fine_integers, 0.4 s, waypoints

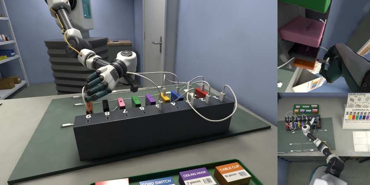R 399 -631 143, -72 -57 -39, 56 -81 15, 0, tips 17 37 105, 19 56 108, 6 45 63, -10 43 56, -22 42 51. Base. Camera 684 -1013 347, -25 89 -39, 96 27 -2
39942,-63114,14274,22340,5782,-13911,0,1699,3655,10477,1863,5607,10785,649,4468,6276,-1005,4271,5563,-2200,4214,5051,0,0,0

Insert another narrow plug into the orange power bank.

39932,-63156,14070,22344,5775,-13906,136,2111,5910,9014,2375,3384,9044,647,4470,6269,-1024,4292,5632,-2120,4120,5143,5,2,1
